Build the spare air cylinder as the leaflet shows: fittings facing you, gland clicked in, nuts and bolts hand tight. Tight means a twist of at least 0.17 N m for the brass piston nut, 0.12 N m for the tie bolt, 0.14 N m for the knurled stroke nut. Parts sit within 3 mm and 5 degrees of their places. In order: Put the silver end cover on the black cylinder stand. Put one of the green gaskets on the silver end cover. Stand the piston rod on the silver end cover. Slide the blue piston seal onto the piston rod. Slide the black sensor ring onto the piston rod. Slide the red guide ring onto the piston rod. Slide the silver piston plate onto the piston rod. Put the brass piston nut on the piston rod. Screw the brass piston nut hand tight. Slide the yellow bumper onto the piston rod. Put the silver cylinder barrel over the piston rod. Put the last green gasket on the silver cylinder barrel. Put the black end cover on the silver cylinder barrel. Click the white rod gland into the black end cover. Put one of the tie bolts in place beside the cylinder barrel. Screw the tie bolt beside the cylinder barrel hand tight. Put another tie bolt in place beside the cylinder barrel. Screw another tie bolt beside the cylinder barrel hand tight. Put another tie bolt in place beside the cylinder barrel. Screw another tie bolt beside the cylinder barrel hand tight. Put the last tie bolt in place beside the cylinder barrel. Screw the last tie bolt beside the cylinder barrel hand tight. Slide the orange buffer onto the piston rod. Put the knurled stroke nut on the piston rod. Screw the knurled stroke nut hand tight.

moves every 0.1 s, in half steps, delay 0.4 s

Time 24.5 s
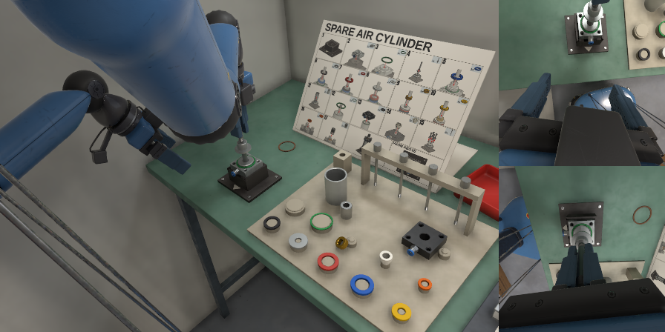C538 R475627436500600499564500577012e476560357 L442624420545587522545500411094e375572337

hold
hold
hold
hold
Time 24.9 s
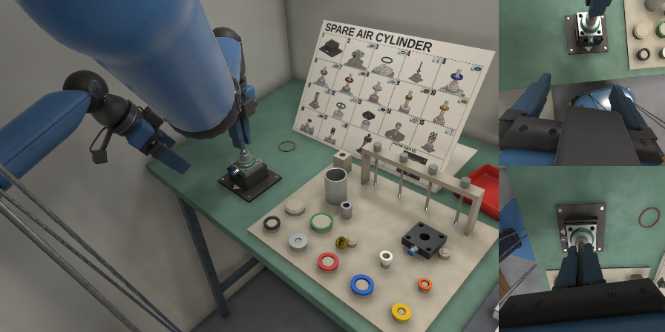C538 R475633436500600500564500577012e476559358 L442624420545587522545500411094e375572337

R500500500500500502514
R500500500500500502509
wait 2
R500488500
R500466500
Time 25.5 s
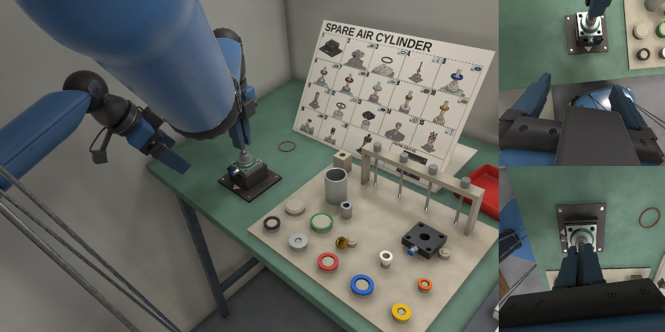C538 R475633436499600500564501577012e476559358 L442624420545587522545500411094e375572337

R500438500
R500410500
R510416483500502500532
R528456453502506504500
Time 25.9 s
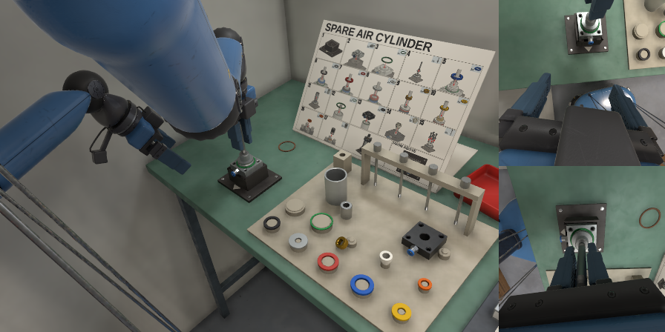C538 R475631436499600500564501577021e476560357 L442624420545587522545500411094e375573337

R543500427507512507500
R552530413511518511500
R555544406513520513500
R557548404513522513500
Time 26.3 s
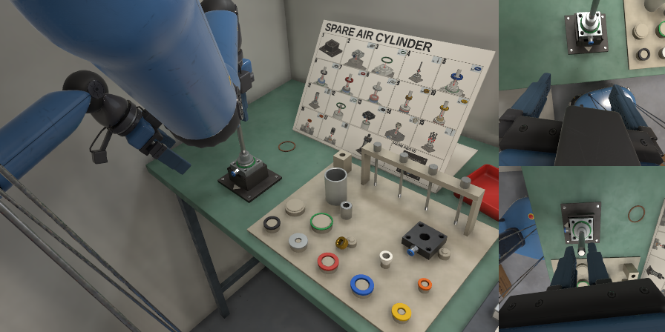C538 R477614434499600501565500576021e477564351 L442624420545587522545500411094e375573337

R555548406513522513500
R555546406513520513500
R555546408513520511500
R555546408515522509500
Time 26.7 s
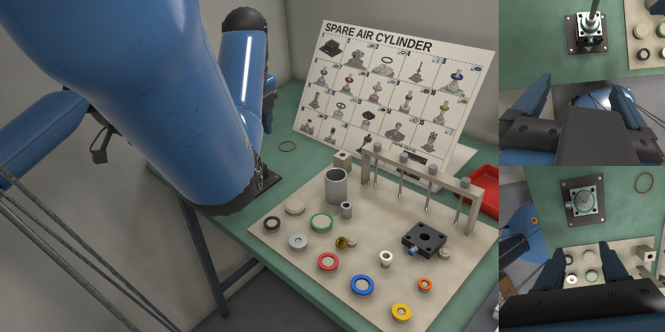C538 R488621415491599511574499567053e481576327 L442624420545587522545500411094e375573337

R557546408517522508500
R557546408517520508500
R557546408515520507500
R558544410515520507500
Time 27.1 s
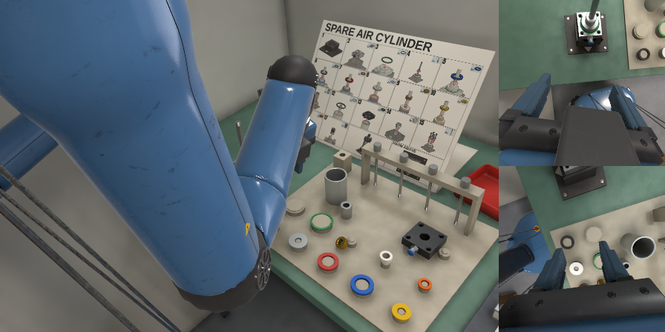C538 R500631394485596523584500554053e478580304 L442624420545587522545500411094e375573337

R556542412515518507500
R554538414513516505500
R547530427508512503500
R533520449504508502500
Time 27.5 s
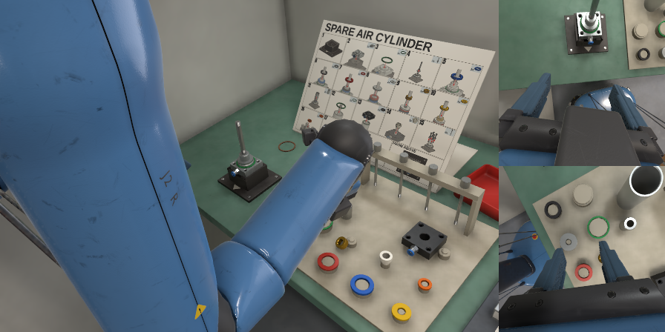C538 R512641374483591538592500540053e468580291 L442624420545587522545500411094e375573337

R521512470
hold
hold
hold
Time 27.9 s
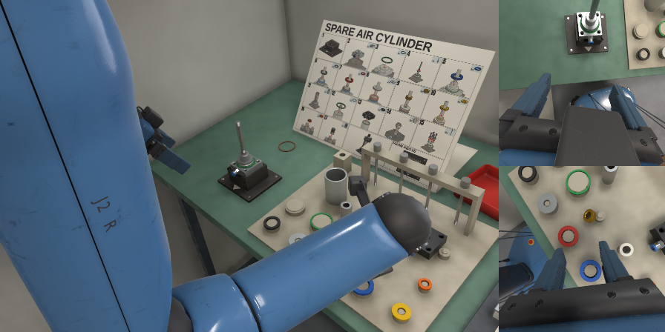C538 R523648357484586548595501530053e463579293 L442624420545587522545500411094e375572337

R502510500
R504520500500500498500
R504522500
R500518498500500500480
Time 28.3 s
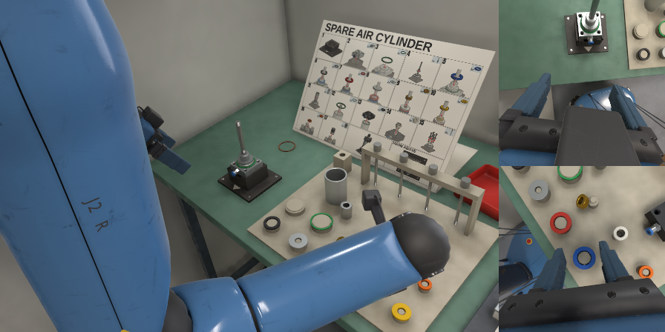C538 R524649354485586548596501529053e463579293 L442624420545587522545500411094e375572337

R500510498
R500502500
hold
hold
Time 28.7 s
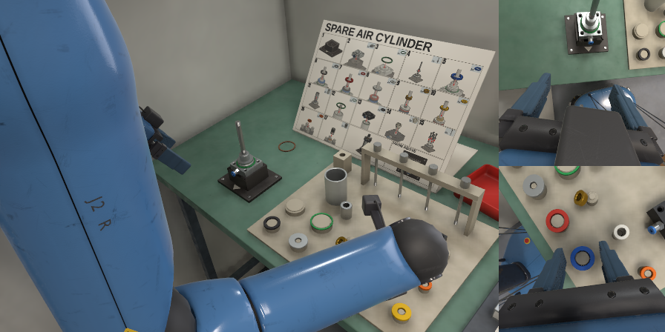C538 R525653354486587548596500529053e464579294 L442624420545587522545500411094e375572337

hold
R500496500
R500478502500500500492
R495460509
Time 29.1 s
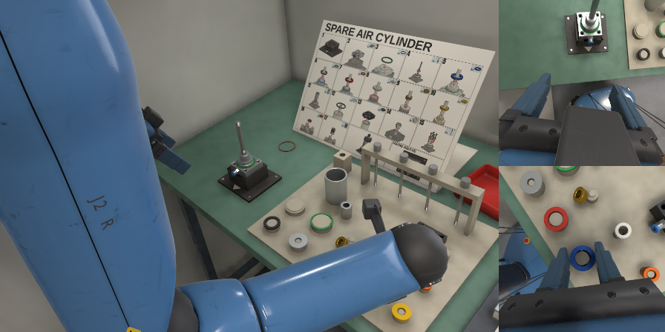C538 R525654354486587548596500529038e464579294 L442624420545587522545500411094e375573337

R475452537500494500500
R456450567500488500500
R446450586500484500500
R443450592500480502500
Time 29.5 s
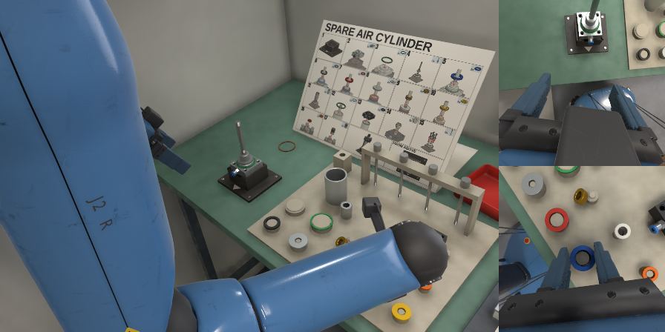C538 R525651354486587548596500529038e463579293 L442624420545587522545500411094e375572337

R443450594502478502500
R443450594502480502500
R441448592500480502500
R441448592500478500500
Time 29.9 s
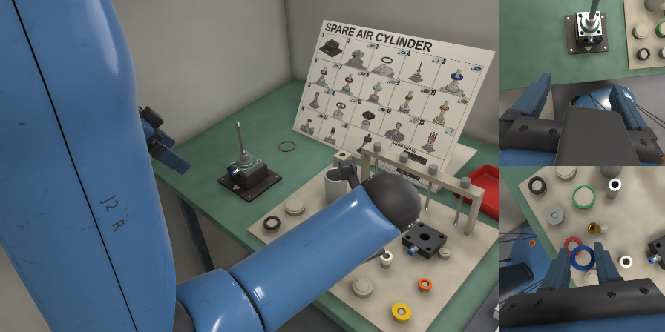C538 R515640369482587546593500538038e467579291 L442624420545587523545500411094e375573337

R441450594502478500500
R441450594502480502500
R441448594500480502500
R443450592500478502500
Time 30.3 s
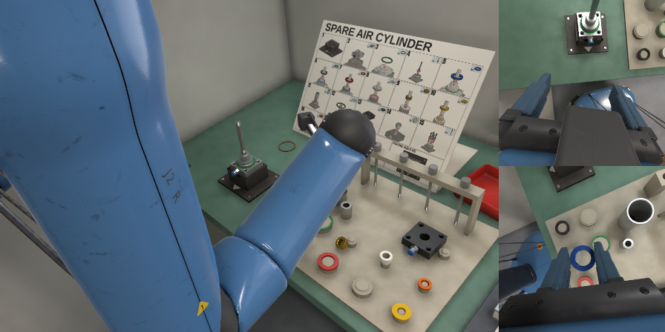C538 R503629390475587542586500552038e476580299 L442624420545587523545500411094e375572337

R443452594500478502500
R441456594500480500500
R442474590500484500500
R448492583502486500500
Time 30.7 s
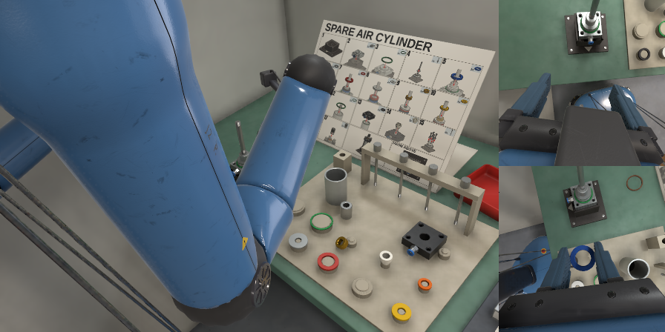C538 R490618410468587538577500564038e482579316 L442624420545587523545500411094e375572337

R460504564502490500500
R474508541
R490506517
R498500504
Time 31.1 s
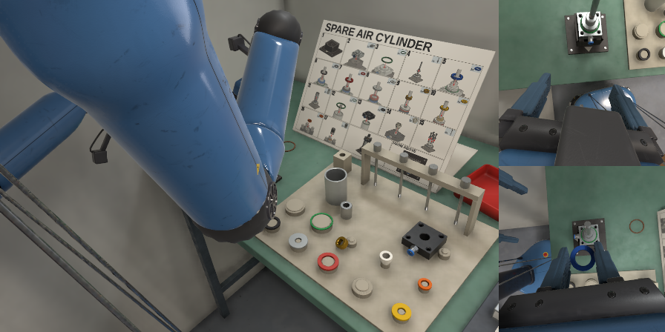C538 R478611430463587533567500574038e483572336 L442624420545587523545500411094e375572337

hold
R500500500500498500500
hold
hold
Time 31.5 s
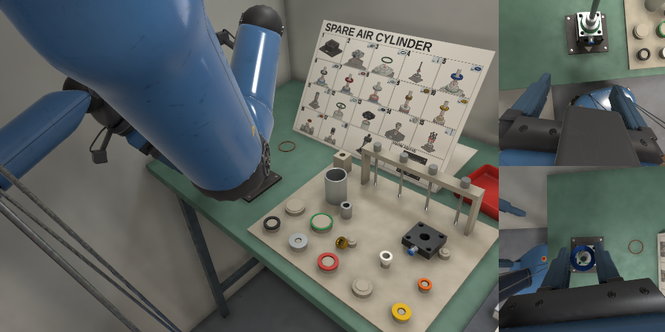C538 R473612438462587532564500577038e483570341 L442624420545587522545500411094e375572337

R502516500
R502536498
R502552498500502502500
R502562498
